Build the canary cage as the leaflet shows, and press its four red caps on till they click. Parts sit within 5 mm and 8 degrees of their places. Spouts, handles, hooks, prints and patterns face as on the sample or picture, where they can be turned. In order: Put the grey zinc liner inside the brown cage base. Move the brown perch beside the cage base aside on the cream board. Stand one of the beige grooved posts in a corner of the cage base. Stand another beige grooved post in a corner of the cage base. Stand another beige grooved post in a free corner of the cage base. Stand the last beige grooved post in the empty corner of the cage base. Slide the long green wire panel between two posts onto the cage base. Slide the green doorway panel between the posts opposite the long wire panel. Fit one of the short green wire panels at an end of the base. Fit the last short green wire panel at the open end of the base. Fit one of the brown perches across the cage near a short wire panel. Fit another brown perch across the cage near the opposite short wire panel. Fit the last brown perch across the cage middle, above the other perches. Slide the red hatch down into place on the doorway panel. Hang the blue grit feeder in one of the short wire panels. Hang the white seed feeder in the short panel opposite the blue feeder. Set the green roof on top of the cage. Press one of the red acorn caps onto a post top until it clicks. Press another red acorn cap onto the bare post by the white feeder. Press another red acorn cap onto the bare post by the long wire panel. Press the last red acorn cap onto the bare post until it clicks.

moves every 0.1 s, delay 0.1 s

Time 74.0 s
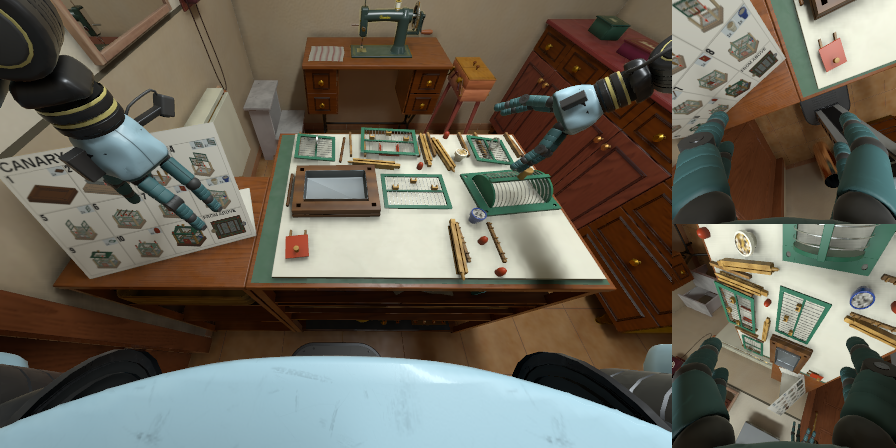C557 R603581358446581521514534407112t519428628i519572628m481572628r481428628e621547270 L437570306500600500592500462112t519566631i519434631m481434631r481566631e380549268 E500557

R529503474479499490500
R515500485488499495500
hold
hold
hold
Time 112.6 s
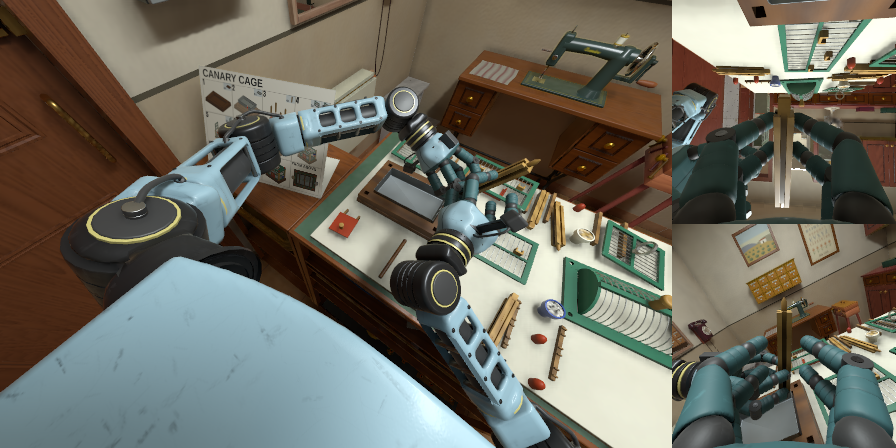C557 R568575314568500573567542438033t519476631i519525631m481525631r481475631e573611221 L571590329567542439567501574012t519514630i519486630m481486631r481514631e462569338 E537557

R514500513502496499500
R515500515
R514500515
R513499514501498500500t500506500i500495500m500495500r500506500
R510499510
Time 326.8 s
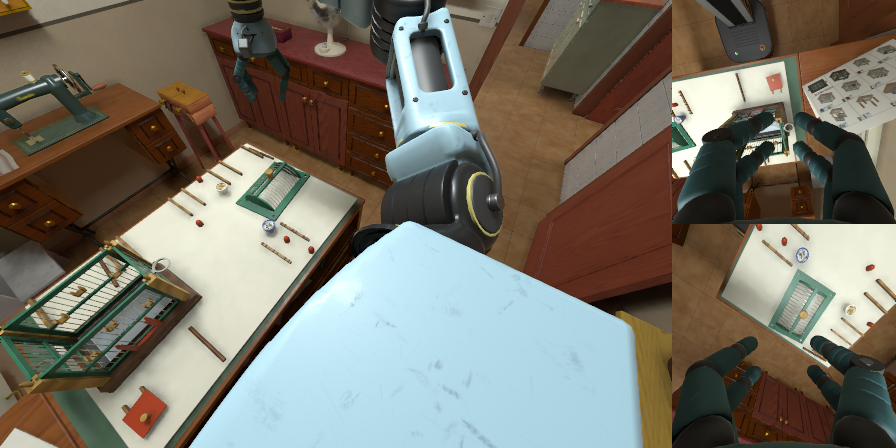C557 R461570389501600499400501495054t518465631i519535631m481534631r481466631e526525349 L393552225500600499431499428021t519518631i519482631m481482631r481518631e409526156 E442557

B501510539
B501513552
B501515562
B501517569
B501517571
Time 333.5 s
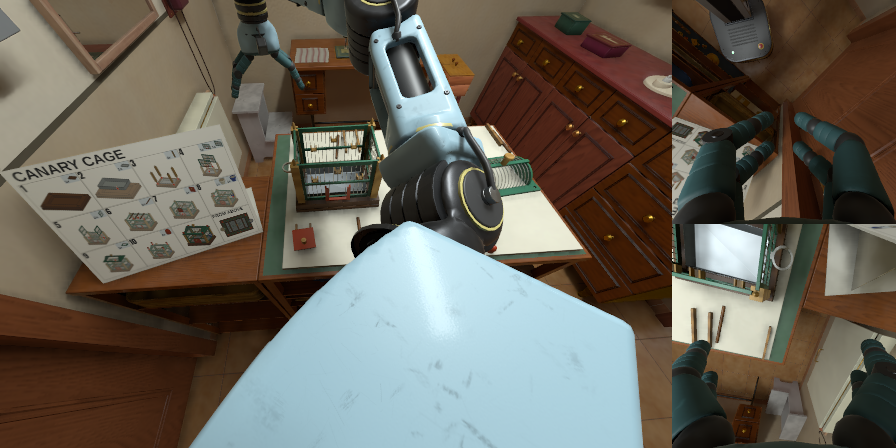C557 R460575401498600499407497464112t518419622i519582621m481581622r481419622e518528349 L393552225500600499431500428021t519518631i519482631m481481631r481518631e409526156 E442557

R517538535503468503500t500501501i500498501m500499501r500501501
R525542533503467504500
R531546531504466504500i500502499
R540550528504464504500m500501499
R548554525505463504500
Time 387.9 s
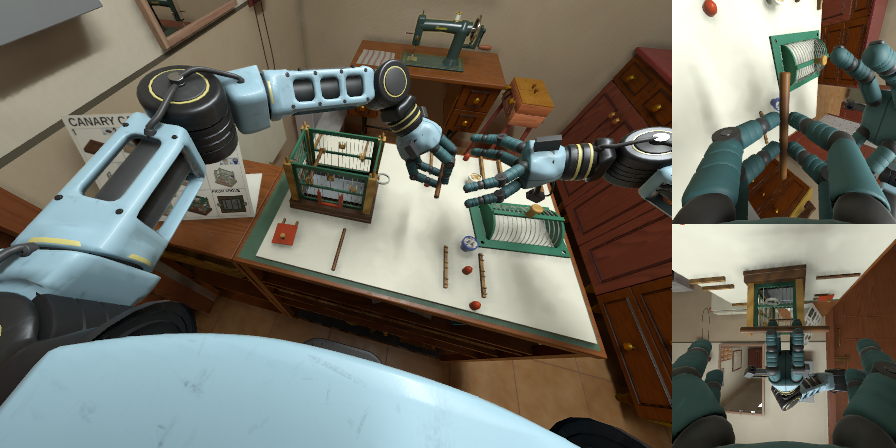C557 R571581335416542535461500408112t519421623i519579622m481577624r481423624e626552240 L559590340566571474566429473005t519510631i519489631m481489631r481510631e454544319 E514557

hold
Rm500501499
hold
R501498498500500499500 L497499499
R511491496500498495500 L487495505
R526483493500497489500 L473490513
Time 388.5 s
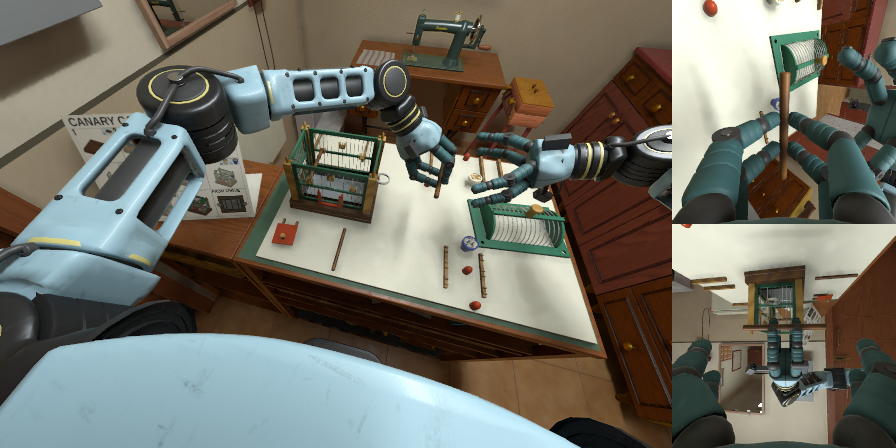C557 R573580334416542535462500408112t519421623i519579622m481579623r481421623e626552239 L559590340566571474566429473005t519510631i519489631m481489631r481510631e454544319 E514557

R545481489499494483500 L456485522500499501500e471493501
R561483485499493478500 L442482529501499502500e464491500
R572488482498492476500 L432482534502497506500e463485498
R577492481498491475500 L428485537503495511500
R579496481497490475500 L428493537504492517500
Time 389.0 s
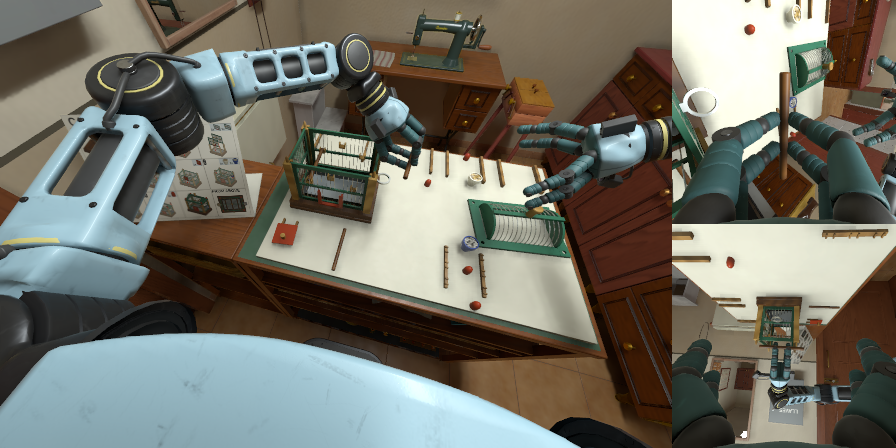C557 R594575330426562528471508405112t519421623i519579622m481579623r481421623e626548238 L540584350564573477568432474005t519510631i519489631m481489631r481510631e443541319 E514557

R580499481497490476500e495485518 L432502535505490520500
R578501481496489476500e492484520 L447512526504491517500
R574501481496489477500 L464517517503494512500
R564501483496490479500 L480517509502496508500
R552501486496492483500 L489514504
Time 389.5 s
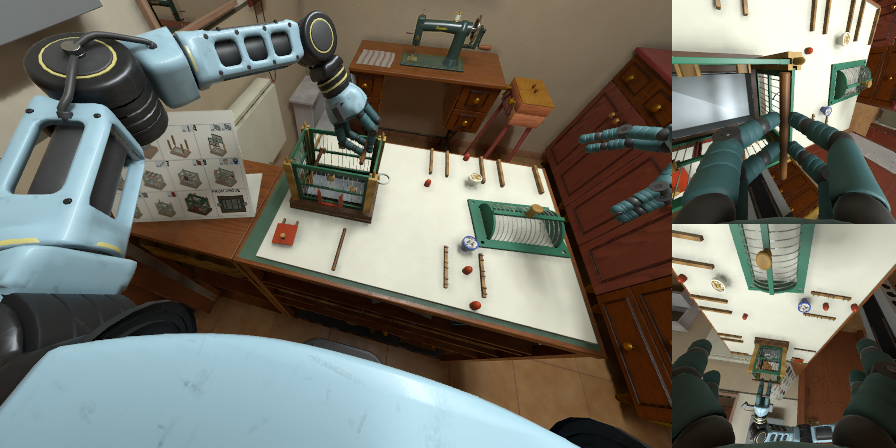C557 R625575323446583516487511401112t519421623i519579622m481579623r481421623e625543243 L519587362550586487583449479005t519510631i519489631m481489631r481510631e434535318 E514557

R533501490497494488500 L494509502501499503500
R517500494 L496505500
hold
hold
L498500499
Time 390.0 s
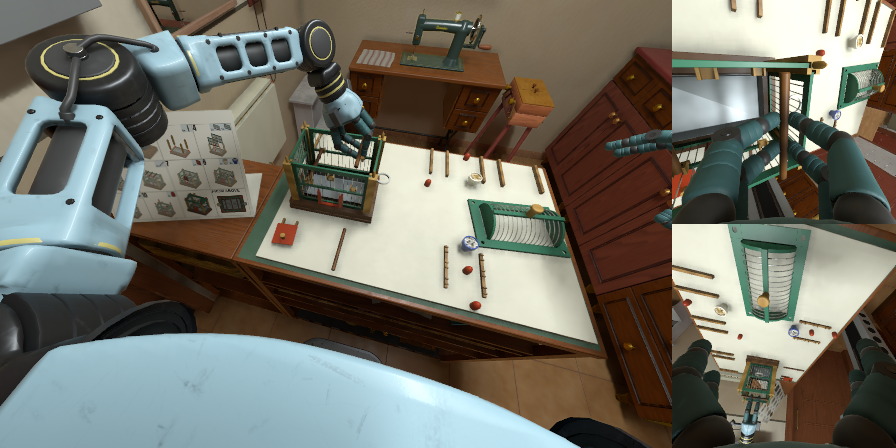C557 R637576320456589510495509401112t519421623i519579622m481579623r481421623e622540248 L517590363547588488585452480005t519510631i519489631m481489631r481510631e434536318 E514557

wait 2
L499500499
L498501499
L498503499
L498504499
L498504499
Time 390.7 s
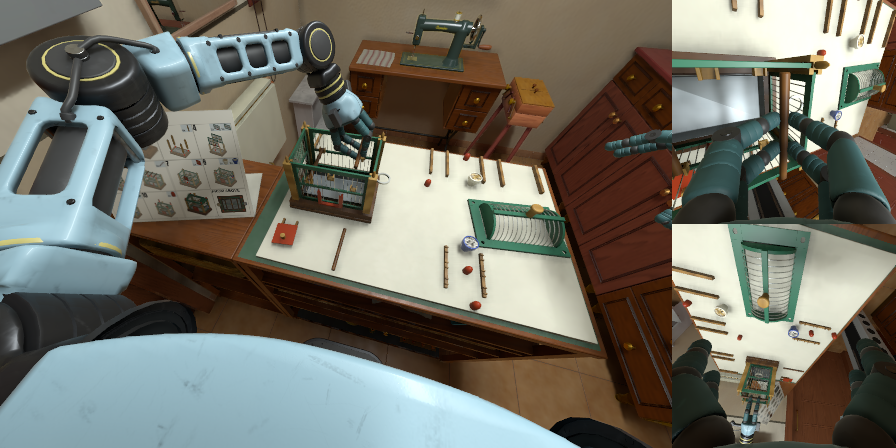C557 R637576320456589510495509401112t519421623i519579622m481579623r481421623e622540249 L516591363547588488585452480005t519510631i519489631m481489631r481510631e434536318 E514557

L498505499
L498505499
L498506499
L498506499
L498506498
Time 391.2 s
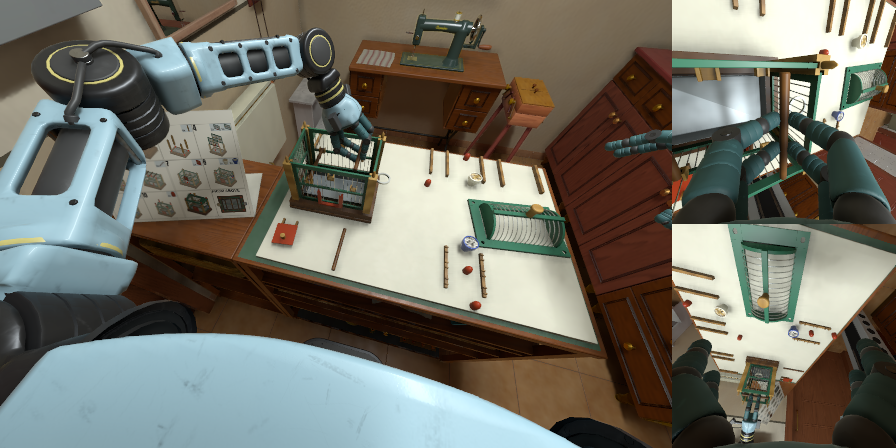C557 R637576320456589510495509401112t519421623i519579622m481579623r481421623e622540249 L516593363547588488585452480005t519510631i519489631m481489631r481510631e433537318 E514557

L499505498
hold
hold
hold
hold
L498511499e504503502
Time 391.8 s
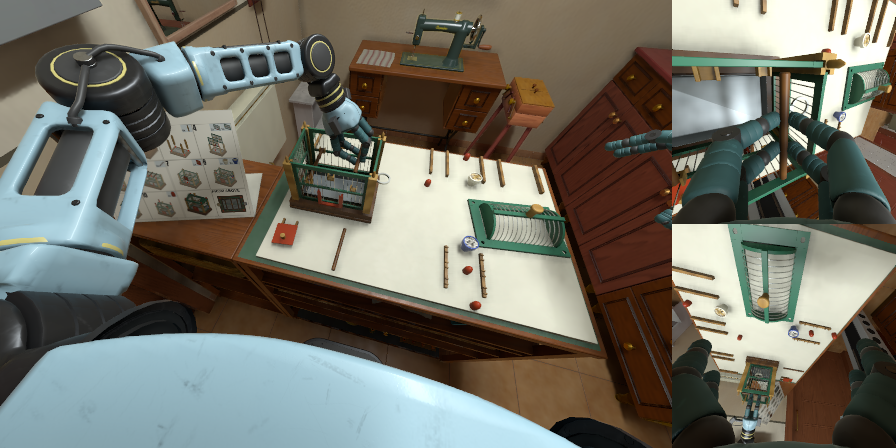C557 R637576320456589510495509401112t519421623i519579622m481579623r481421623e622540248 L516595363547588488585452480005t519510631i519489631m481489631r481510631e433538318 E514557

L498523499i500514494m500513494r500487494
L498533499
L498534499
L499528499
L499519499
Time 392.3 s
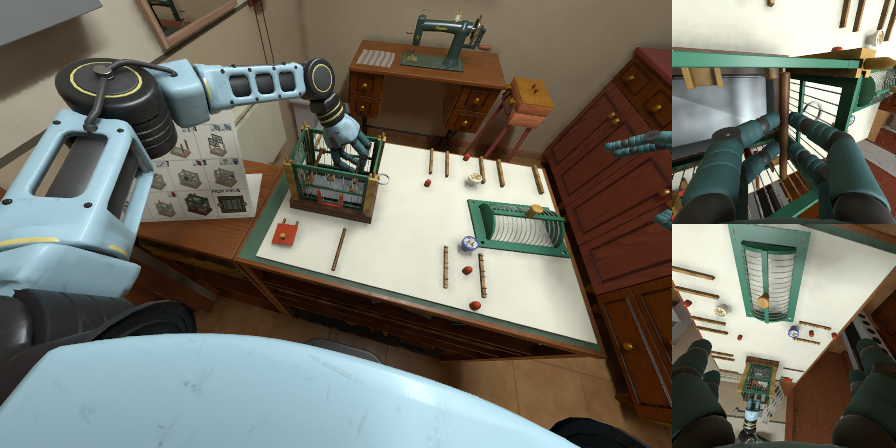C557 R637576320456589510495509401112t519421623i519579622m481579623r481421623e622540248 L516605363547588488585452480005t519510631i519489631m481489631r481510631e434542319 E514557

L499510499
hold
hold
hold
L498499499t500494498i500510496m500510496r500490496
L497498499t500498500i500503499m500503499r500497499
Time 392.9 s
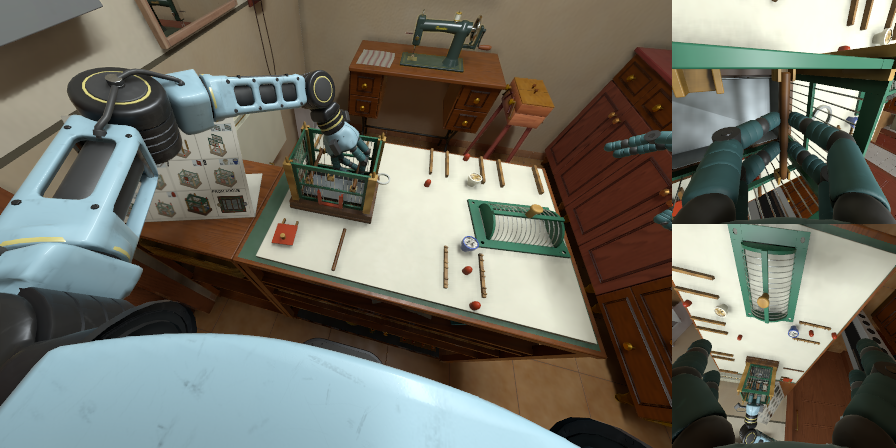C557 R637576320456589510495509401112t519421623i519579622m481579623r481421623e622540248 L516609363547588488585452480005t519510631i519490631m481489631r481510631e434544319 E514557

L495493500t500501500i500499500m500499500r500501500
L492487500t500503500i500497500m500497500r500503500
L487477502t500505500i500495500m500495500r500505500
L482470503t500508500i500492500m500492500r500509500
L485474503t500506500m500494500r500507500
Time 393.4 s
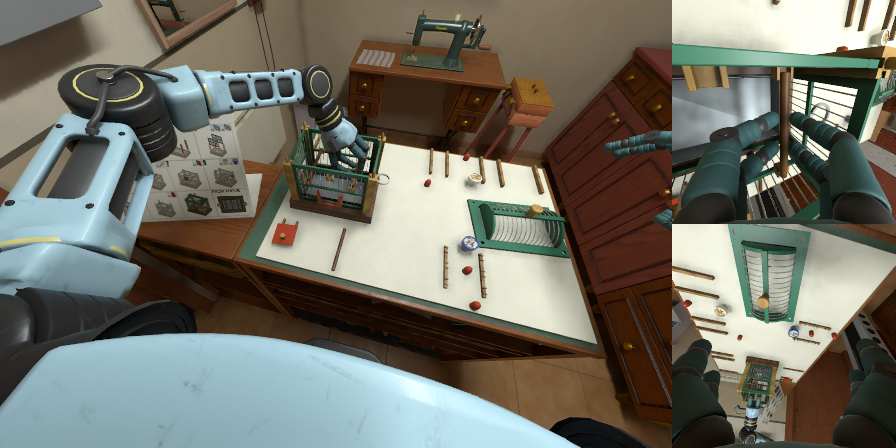C557 R637576320456589510495509401112t519421623i519579622m481579623r481421623e622540248 L514605363547588488585452480011t519514631i519487631m481486631r481513632e432543318 E514557

L490484501i500496500
Lr500501500e502495500
L498497499
hold
hold
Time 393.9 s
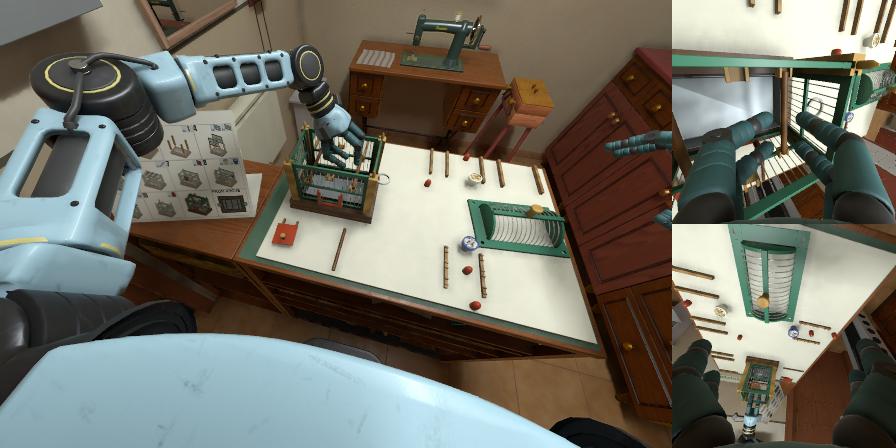C557 R637576320456589510495509401112t519421623i519579622m481579623r481421623e622540248 L511599364547588488585452480023t519520631i519481631m481481631r481520632e430540318 E514557

hold
L498492499
L498486499
L499486499
hold
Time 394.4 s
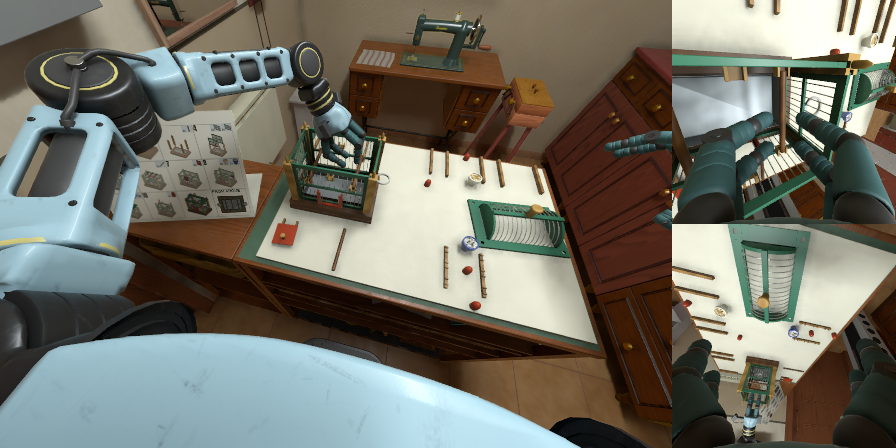C557 R637576320456589510495509401112t519421623i519579622m481579623r481421623e622540248 L511597364547588488585452480023t519520631i519481631m481481631r481520632e430539317 E514557

hold
hold
hold
hold
Lt500507502i500493502m500493502r500507502
Lt500522504i500478503m500478504r500522503
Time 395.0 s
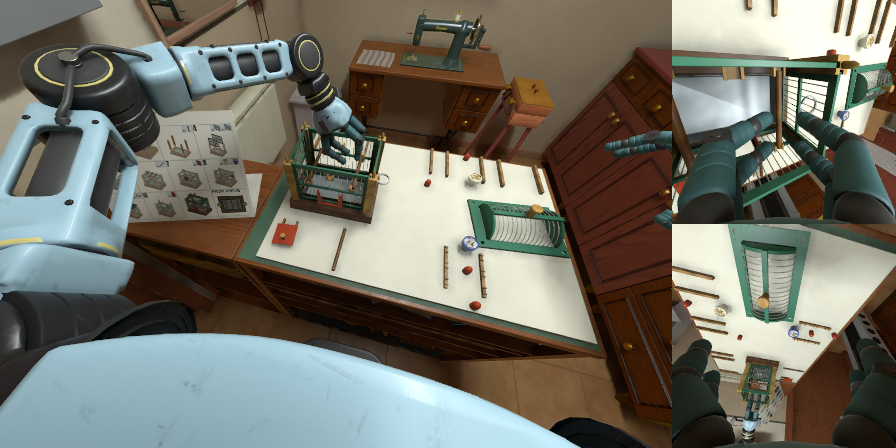C557 R637576320456589510495509401112t519421623i519579622m481579623r481421623e622540248 L511595364547588488585452480023t519520631i519481632m481481631r481520632e430538317 E514557

Lt500536502i500463502m500463502r500537502
Lt500537498i500460498m500460498r500540498
Lt500527496i500470496
Lr500516496
Li500493498m500493498
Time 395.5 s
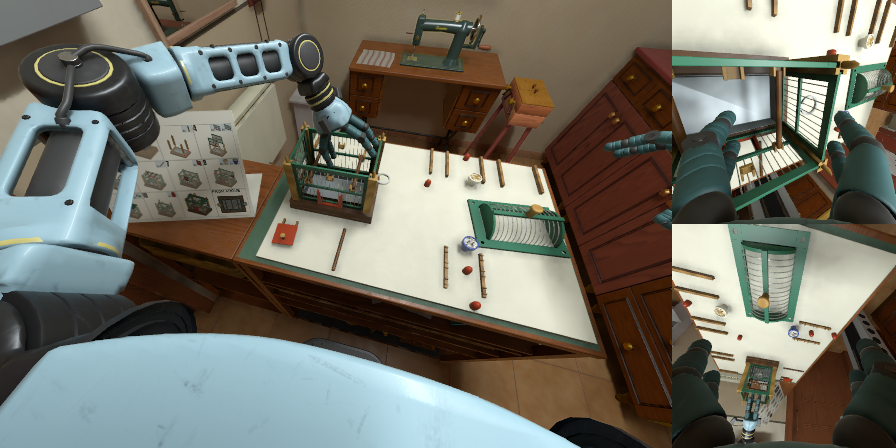C557 R637576320456589510495509401112t519421623i519579622m481579623r481421623e622540248 L511595364547588488585452480109t519563632i519438632m481439632r481562633e430538317 E514557

hold
hold
Le500513502
Le498525503
Le497536503
Le501538503
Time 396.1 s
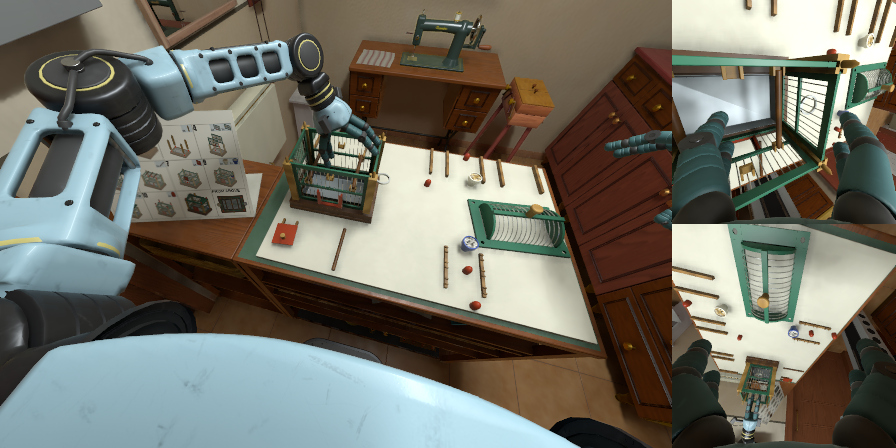C557 R637576320456589510495509401112t519421623i519579622m481579623r481421623e622540249 L511595364547588488585452479112t519566631i519434631m481434631r481566631e429540318 E514557

Re499500504 Le503540501
Le505543500
Le509547499
Le513543498
Le517541497
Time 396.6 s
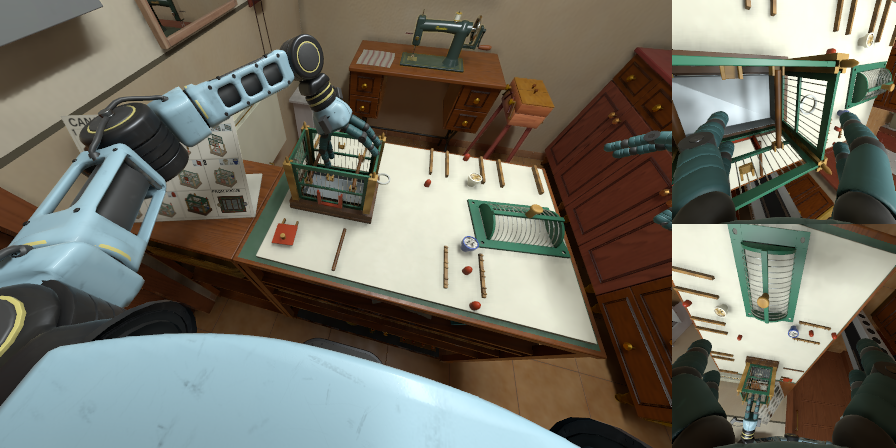C557 R637576320456589510495509401112t519421623i519579622m481579623r481421623e622540248 L511595364547588488585452479112t519566631i519434631m481434631r481566631e430556318 E514557

Le521539496
Le523537494
hold
hold
hold
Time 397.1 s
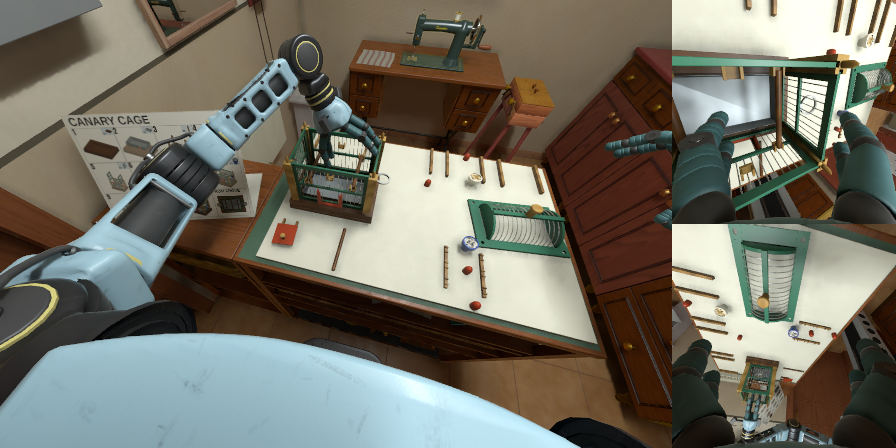C557 R637576320456589510495509401112t519421623i519579622m481579623r481421623e622540248 L511595364547588488585452480112t519566631i519434631m481434631r481566631e436571316 E514557

hold
hold
hold
L499482497t500490500i500510500m500510500r500490500
L498465493t500488500i500512500m500512500r500488500
L496448480t500489500i500511500m500512500r500489500
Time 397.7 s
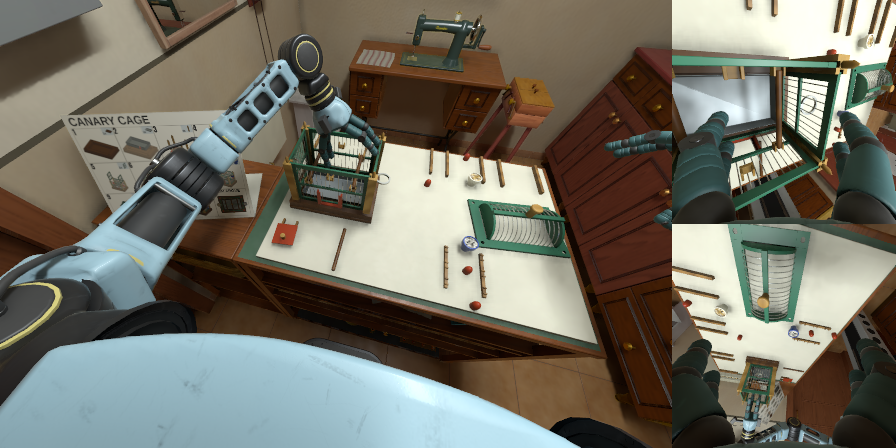C557 R637576320456589510495509401112t519421623i519579622m481579623r481421623e622540248 L511594364547588488585452480112t519564631i519435631m481436631r481564631e437571316 E514557

L494446465t500490500i500511500m500511500r500489500
L491464447501501502500t500489500i500511500m500511500r500489500e479496498
L490491434501501506500t500489496i500511498m500512495r500489497e471507492
L489521429502501512500t500490490i500511492m500511490r500489491e472512490
L490542430503501518500t500484483i500513486m500516484r500486485e476508491
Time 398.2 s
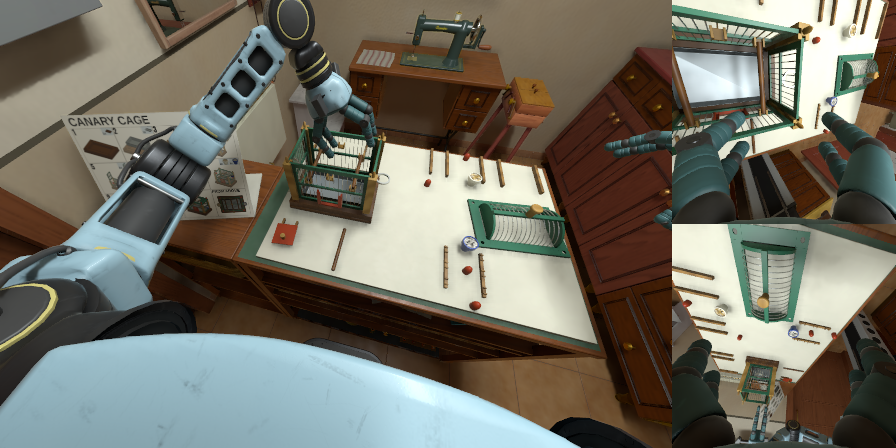C557 R637576320456589510495509401112t519421623i519579622m481579623r481421623e622540249 L509579350545589490586454479076t519545631i519453631m481454631r481546631e431569316 E514557

L492557436504502522500t500486484i500515483m500514484r500485483e486507494
L493567443505502524500t499489488i500513486m500512487r500488486
L494574452505502524500t500492492i500509489m500508491r500491490
L495577459505501522500t500492496i500508493m500508495r500492494
L496576468504501518500t500492498i500508496m500509497r500491497
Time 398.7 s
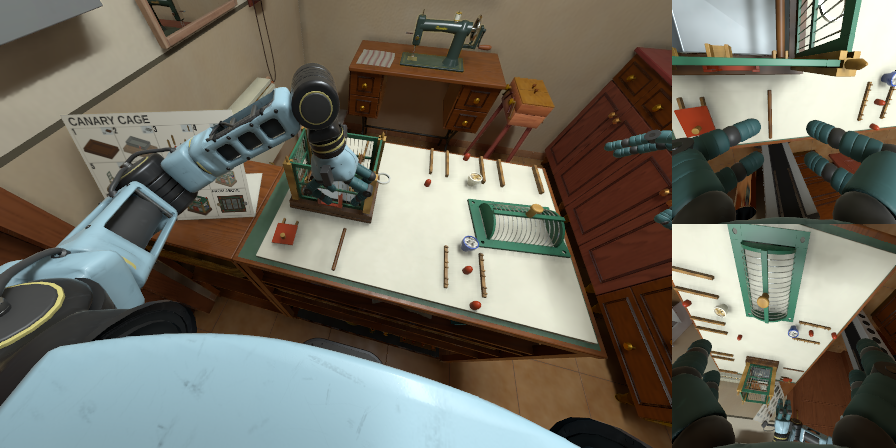C557 R637576320456589510495509401112t519421623i519579622m481579623r481421623e622540249 L506600327519598496595481476038t519526611i519472613m481473612r481528612e426573313 E514557

L496570477503501513500i500508499m500503499r500497499
L497557485502501508500m500505500r500495500
L497542491i500502499m500503499r500497499
L498528495i500501500m500503500r500497500
L499517497m500501500
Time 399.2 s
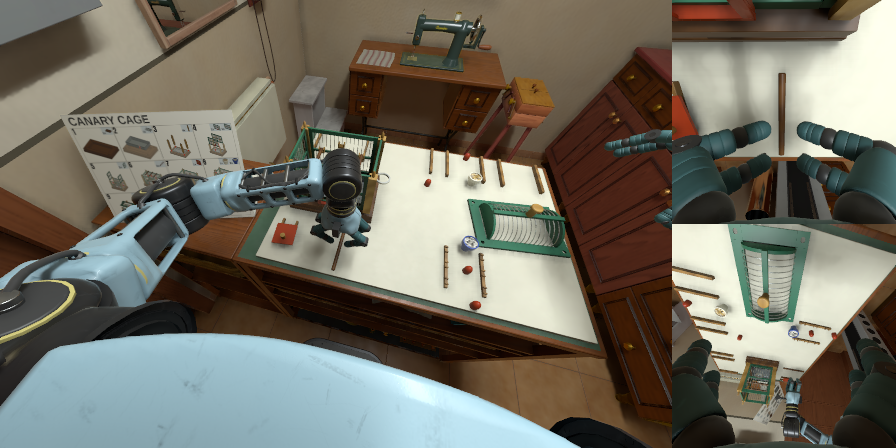C557 R637576320456589510495509401112t519421623i519579622m481579623r481421623e622540249 L505626318500600500597500474021t519518609i519481609m481481609r481520609e429582310 E514557

L499510498500500500500i500501500r500499500
L499505499
hold
hold
hold
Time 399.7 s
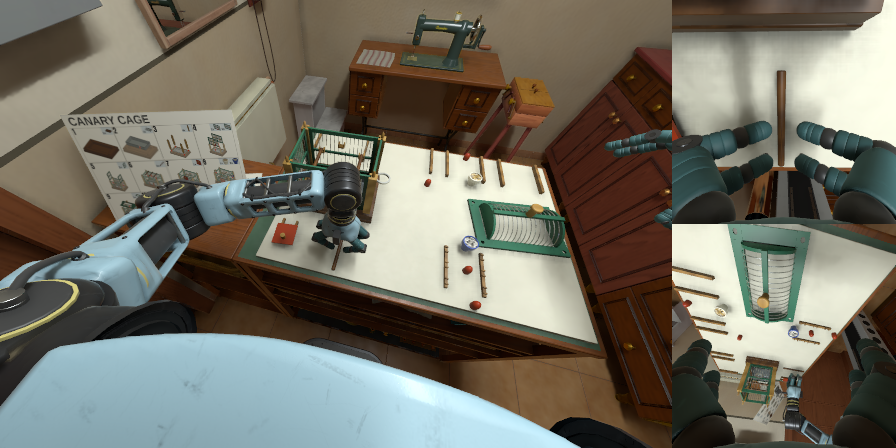C557 R637576320456589510495509401112t519421623i519579622m481579623r481421623e622540249 L505631318500600500597500474020t519518609i519482609m481482609r481518609e429583309 E514557

L498509500e499499500
L497517500
L496523500
L497522499
L498516499
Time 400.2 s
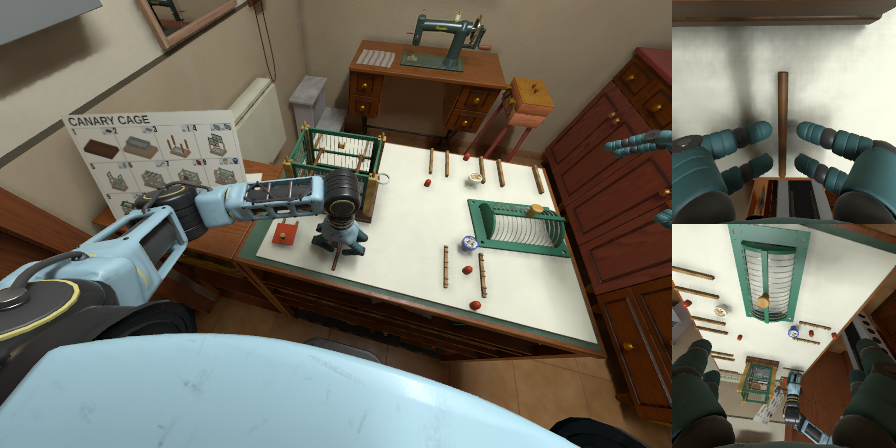C557 R637576320456589510495509401112t519421623i519579622m481579623r481421623e622540249 L504636318500600500597500474020t519518609i519482609m481482609r481518609e428584309 E514557

hold
hold
hold
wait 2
L499501500
L499503500
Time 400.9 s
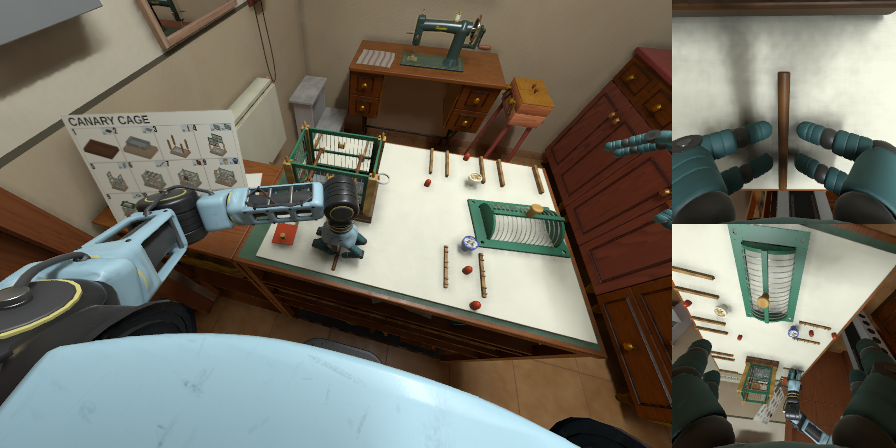C557 R637576320456589510495509401112t519421623i519579622m481579623r481421623e622540249 L504639318500600500597500474020t519518609i519482609m481482609r481518609e428585308 E514557

L499504500
L499504499
L499500499
hold
hold
hold
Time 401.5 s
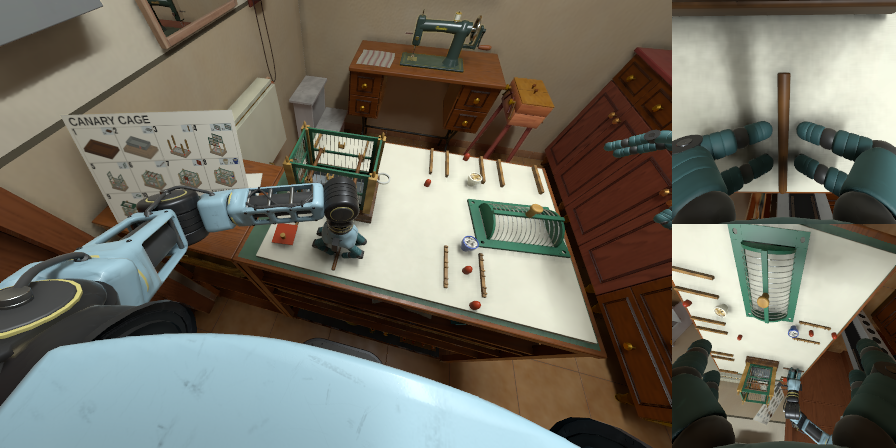C557 R637576320456589510495509401112t519421623i519579622m481579623r481421623e622540249 L504640318500600500597500474020t519518609i519482609m481482609r481518609e428586308 E514557

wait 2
Lt500497500i500503500m500503500r500497500
Lt500495500i500505500m500505500r500495500
hold
Lt500495500i500505500m500505500r500495500
Lt500495500i500505500m500505500r500495500
L498501499t500495500i500505500m500505500r500495500
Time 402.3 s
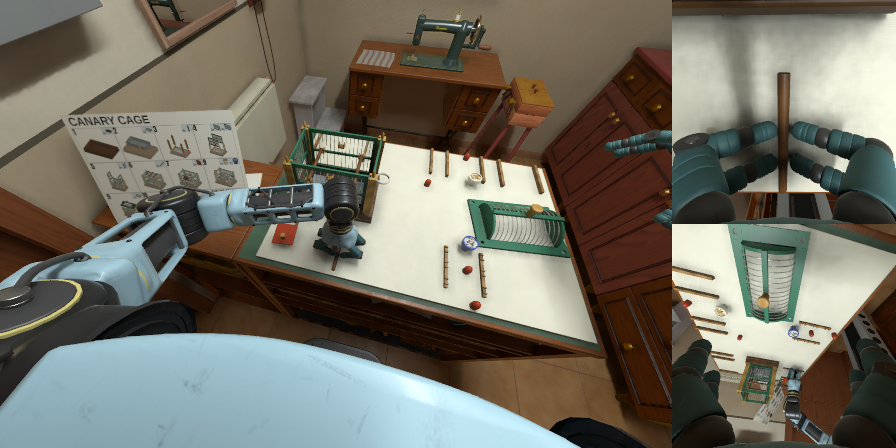C557 R637576320456589510495509401112t519421623i519579622m481579623r481421623e622540249 L504640318500600500597500474010t519513609i519487609m481487609r481513609e428586308 E514557

Lt500497500i500502500m500505500r500495500
Lt500500499i500501499m500501499r500499499
Lt500498498i500504497m500503497r500497497
hold
hold
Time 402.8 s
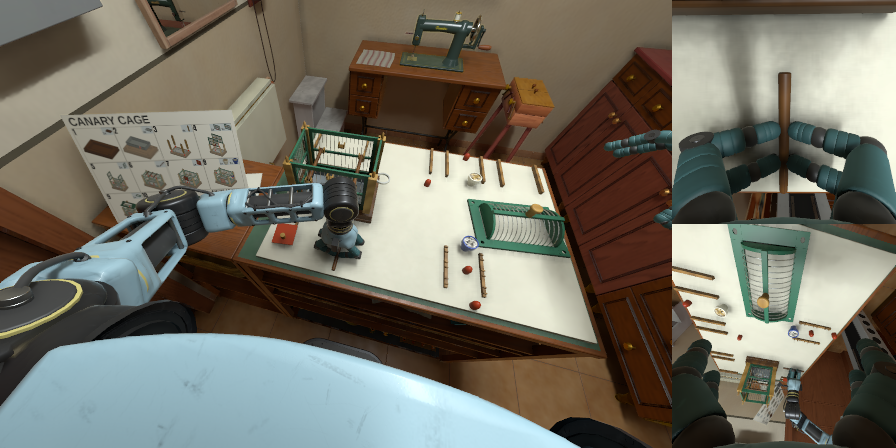C557 R637576320456589510495509401112t519421623i519579622m481579623r481421623e622540249 L504640318500600500597500474005t519510609i519490609m481490609r481510609e428586308 E514557

Li500503498
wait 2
L499497499
L499494499500501500500
L499490500
L499486500
L499483499
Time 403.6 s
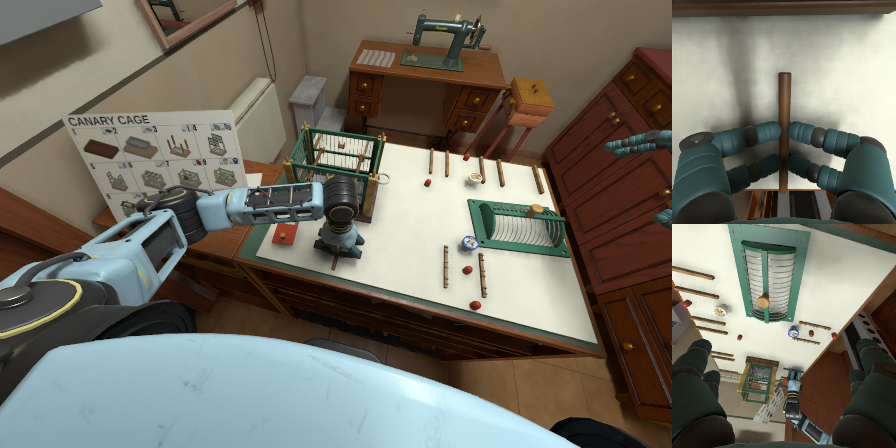C557 R637576320456589510495509401112t519421623i519579622m481579623r481421623e622540249 L504639318500600500596500473004t519510608i519490608m481490608r481510608e428585308 E514557

L499482499
L499486499
hold
L499496499
hold
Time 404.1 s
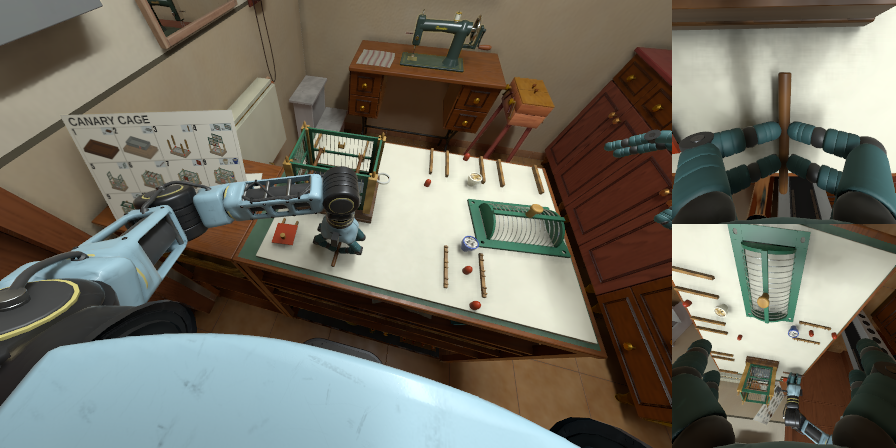C557 R637576320456589510495509401112t519421623i519579622m481579623r481421623e622540249 L504633318500600500596500473004t519510608i519490608m481490608r481510608e428584309 E514557

hold
hold
L497484500
L493466501500500498500
L485448504499499495500
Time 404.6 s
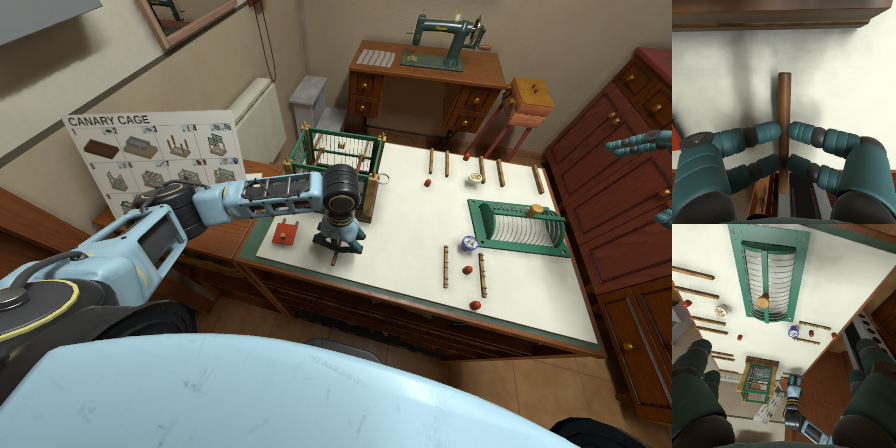C557 R637576320456589510495509401112t519421623i519579622m481579623r481421623e622540249 L504631318500600500596500473004t519510608i519490608m481490608r481510608e428583309 E514557

L477437507498499492500
L469433514497499488500e462473497
L465433521496499485500e456471493
L465436532496499482500
L470441542495499481500
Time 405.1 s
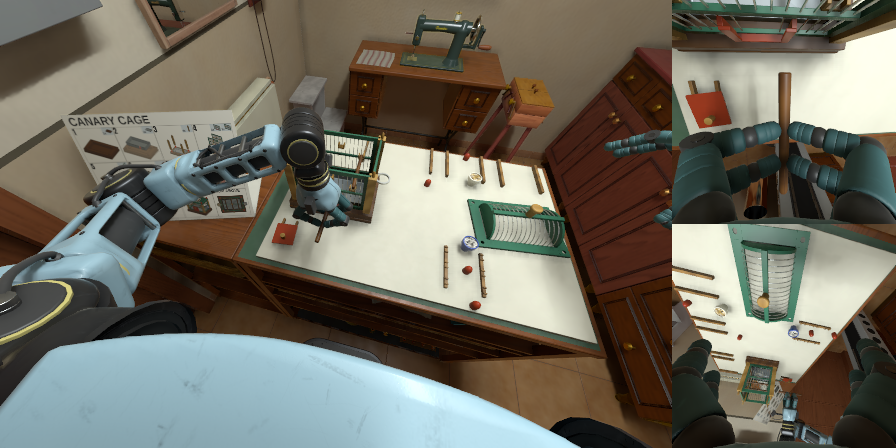C557 R637576320456589510495509401112t519421623i519579622m481579623r481421623e622540249 L495606323514599497596485475004t519510608i519490608m481490608r481510608e417575309 E514557

L481449554495498482500
L494458563496498484500
L510470569498499489500
L522482570
L531495565500500497500
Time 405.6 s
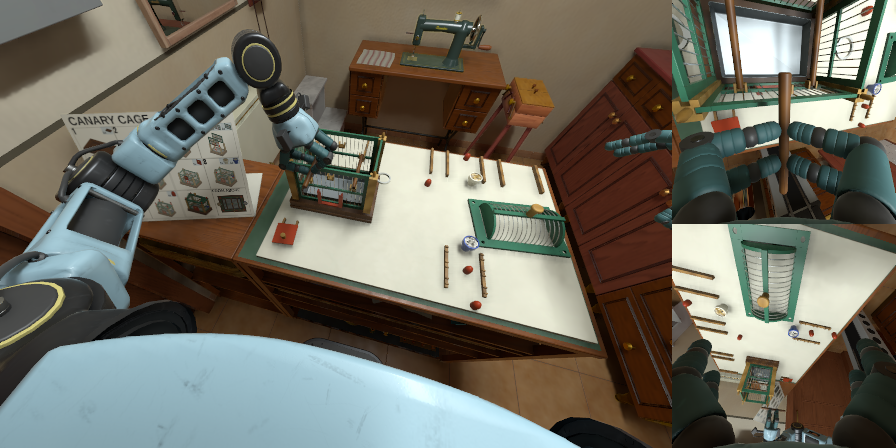C557 R637575320457589510495509401112t519421623i519579622m481579623r481421623e623540249 L492589346535593492591464478004t519510608i519490608m481490608r481510608e413568309 E514557

L534505556
L529513541
L520517527
L512515515
L506512508
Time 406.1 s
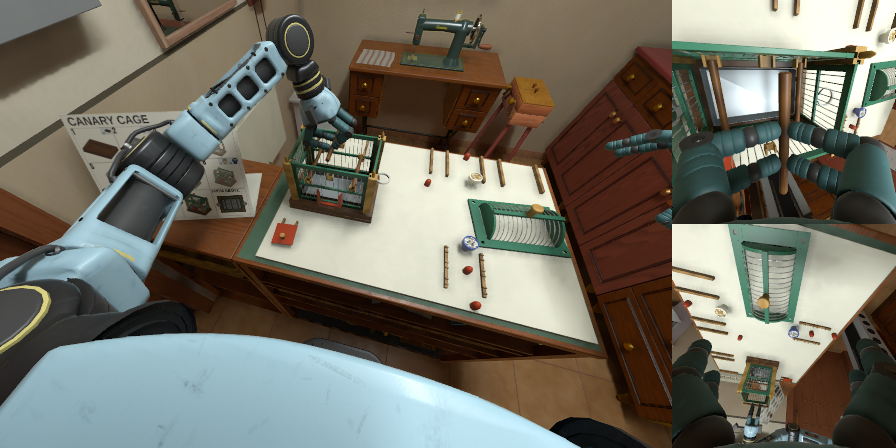C557 R637576320456589510495509401112t519421623i519579622m481579623r481421623e622540248 L502591364536593490590462478004t519510608i519490608m481490608r481510608e431565317 E514557

L503508504
hold
hold
hold
L499500499
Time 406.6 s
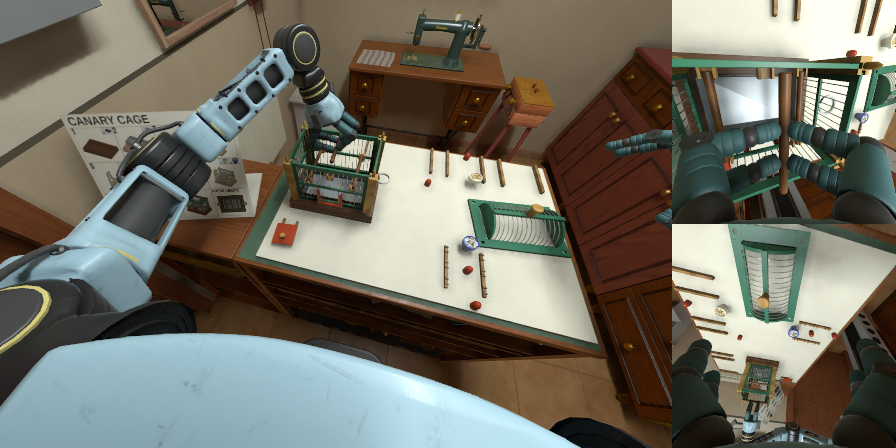C557 R637575320456589510495509401112t519421623i519579622m481579623r481421623e622540249 L504594366536593492590463478004t519510608i519490608m481490608r481510608e433565317 E514557

hold
hold
L498500499
L497501499
L496503499
L496504499
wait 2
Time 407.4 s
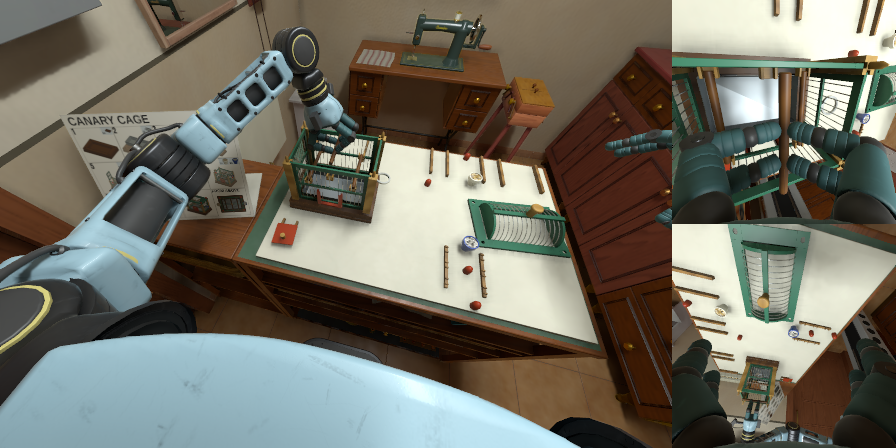C557 R637575320456589510495509401112t519421623i519579622m481579623r481421623e622540249 L504595366536593492590463478004t519510608i519490608m481490608r481510608e433566317 E514557

L498502499
L498503499
L498505499
L499506499
L499506499
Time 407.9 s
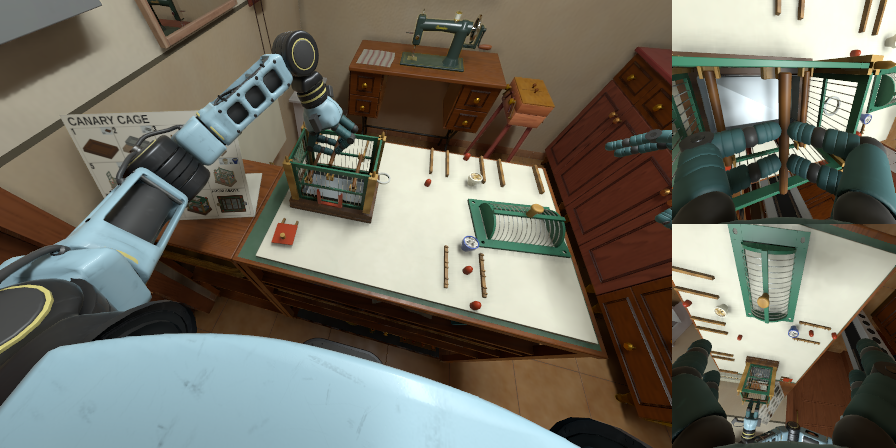C557 R637575320456589510495509401112t519421623i519579622m481579623r481421623e622540249 L503596366536593492590463478004t519510608i519490608m481490608r481510608e433567317 E514557

L499506499
L499505499
hold
hold
hold
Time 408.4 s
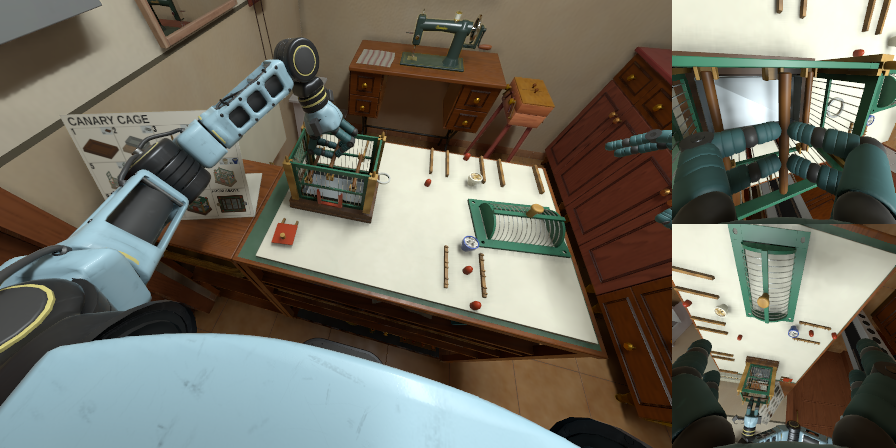C557 R637575320456589510495509401112t519421623i519579622m481579623r481421623e622540249 L503599366536593492590463478004t519510608i519490608m481490608r481510608e432568317 E514557

hold
L498509499
L498518499
L498521499
L499516499
L499509499
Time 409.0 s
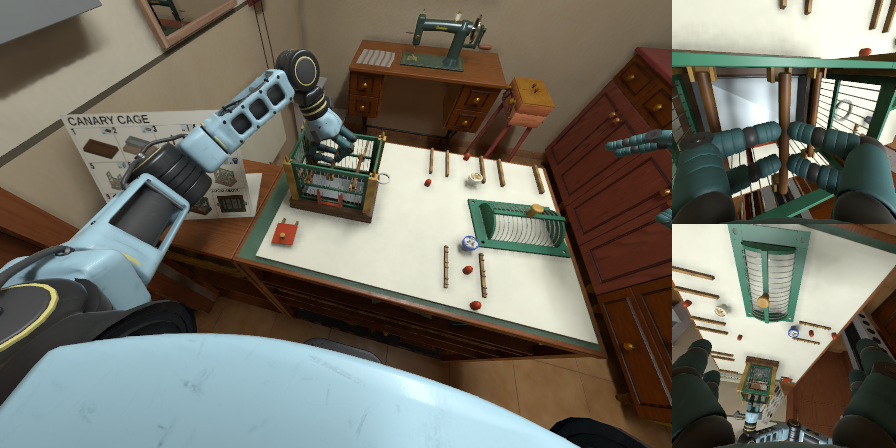C557 R637575320456589510495509401112t519421623i519579622m481579623r481421623e622540249 L503603366536593492590463478004t519510608i519490608m481490608r481510608e432569316 E514557

hold
hold
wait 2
L498499499t500499499i500501499m500501499r500499499
L498497499t500501500i500500499m500499500r500499500
L496492500t500502500i500498500m500498500r500502500
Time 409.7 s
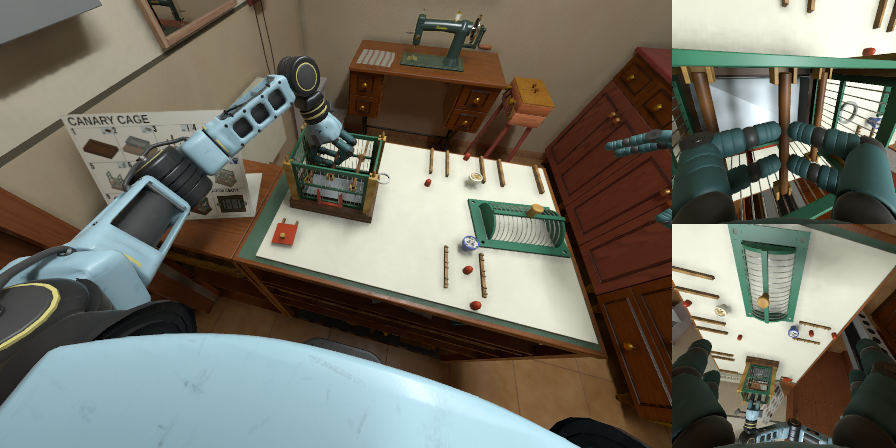C557 R637575320456589510495509401112t519421623i519579622m481579623r481421623e622540249 L503605366536593492590463478004t519510608i519490608m481489608r481510608e432571316 E514557

L493486500t500504500i500496500m500496500r500504500
L489476501t500507500i500493500m500494500r500507500e496486503
L486468502
L488472502
hold
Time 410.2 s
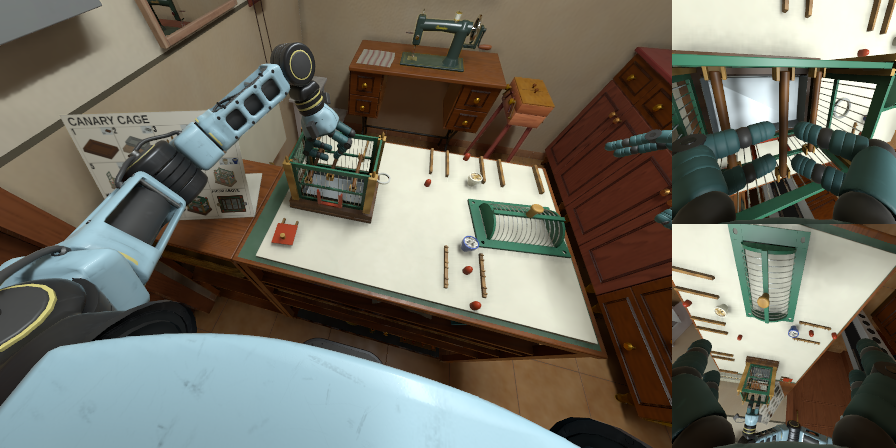C557 R637576320456589510495509401112t519421623i519579622m481579623r481421623e622540248 L501599367536593492590463478017t519517609i519484609m481484609r481516609e430568316 E514557

hold
hold
hold
hold
Lt500501503i500498503m500498503r500502503
Lt500511513i500489513m500488513r500512513
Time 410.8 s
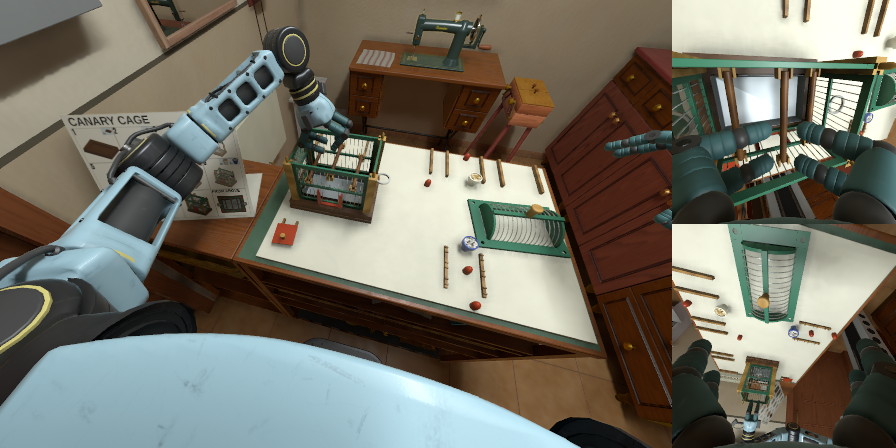C557 R637576320456589510495509401112t519421623i519579622m481579623r481421623e622540249 L499595367536593492590463478020t519518609i519482609m481482609r481518609e430566317 E514557

Lt500527521i500471522m500471522r500529522
Lt500538519i500459520m500459520r500541520
Lt500536510i500463511m500463511r500537511
Li500478503m500477503r500523503
Lt500510499i500489499m500488499r500512499
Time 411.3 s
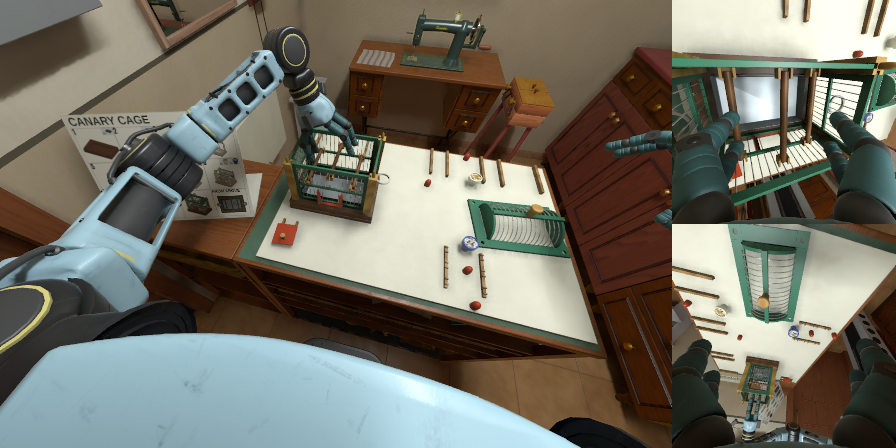C557 R637576320456589510495509401112t519421623i519579622m481579623r481421623e622540248 L499595367536593492590463478102t519560632i519441632m481442632r481558632e430566317 E514557

Lt500503499i500495499
hold
L497491495501502501500t500488500i500512500m500511500r500489500
L494477487503506504500i500512500m500512500r500488500
L488464473506514508500t500488500i500512500
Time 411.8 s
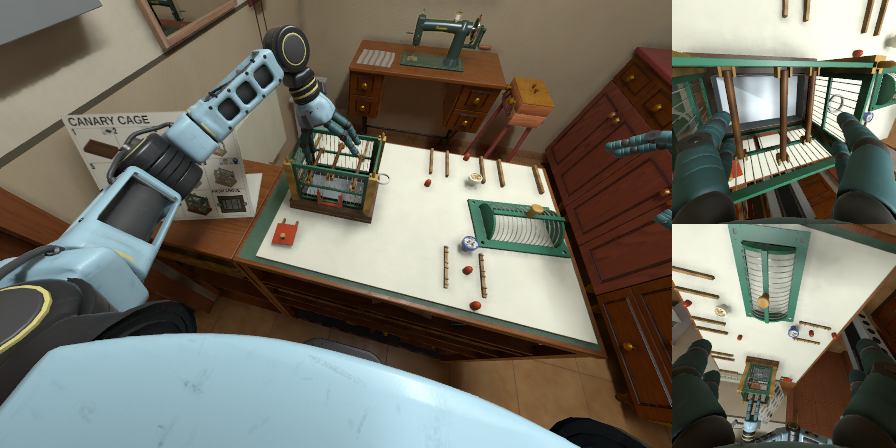C557 R637576320456589510495509401112t519421623i519579622m481579623r481421623e622540248 L499593366535593492590464476098t519556632i519443632m481442632r481558632e430565316 E514557

L482457455510523514500t500489499i500510499m500510499r500490499e483475500
L478460442511530518500t500489500i500511500m500510500r500490500e476464498
L477468435510534521500t500488500i500511500m500511500r500489500e476456497
Re499500504 L478479435508537523500t500488500i500512500m500511500r500489500e481454496
L480489438505538524500t500488500i500512500m500511500r500489500e489456496
